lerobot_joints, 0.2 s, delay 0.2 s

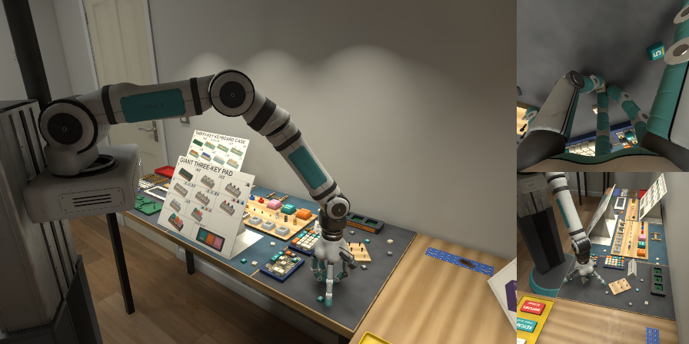R joints 9 74 70 0 35 -142, 671 -101 14, 0 0 -100, -67 74 0, 13, tips 0 -14 146, 110 -36 131, 9 12 146, -9 13 146, -109 -36 133. Torso joints 872. Base. Camera 255 -787 644, 26 90 -34, 96 -29 -2
{"j1.pos": 9.4, "j2.pos": 74.5, "j3.pos": 70.0, "j4.pos": 0.0, "j5.pos": 35.3, "j6.pos": -141.8, "grip.pos": 8, "thumb_x.pos": 0.0, "thumb_y.pos": -13.5, "thumb_z.pos": 146.2, "index_x.pos": 110.5, "index_y.pos": -35.7, "index_z.pos": 131.1, "middle_x.pos": 8.6, "middle_y.pos": 11.9, "middle_z.pos": 145.9, "ring_x.pos": -9.1, "ring_y.pos": 12.6, "ring_z.pos": 146.2, "little_x.pos": -109.2, "little_y.pos": -35.8, "little_z.pos": 132.5, "t1.pos": 871.8, "forward.pos": 0.0, "left.pos": 0.0, "turn_left.pos": 0.0}

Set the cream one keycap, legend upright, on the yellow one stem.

{"j1.pos": 9.4, "j2.pos": 74.3, "j3.pos": 70.1, "j4.pos": 0.0, "j5.pos": 35.4, "j6.pos": -141.8, "grip.pos": 8, "thumb_x.pos": 0.0, "thumb_y.pos": -12.6, "thumb_z.pos": 145.9, "index_x.pos": 109.3, "index_y.pos": -35.5, "index_z.pos": 131.5, "middle_x.pos": 8.8, "middle_y.pos": 11.9, "middle_z.pos": 145.9, "ring_x.pos": -8.7, "ring_y.pos": 11.3, "ring_z.pos": 145.7, "little_x.pos": -111.0, "little_y.pos": -36.4, "little_z.pos": 131.0, "t1.pos": 871.8, "forward.pos": 0.1, "left.pos": 0.2, "turn_left.pos": 0.0}
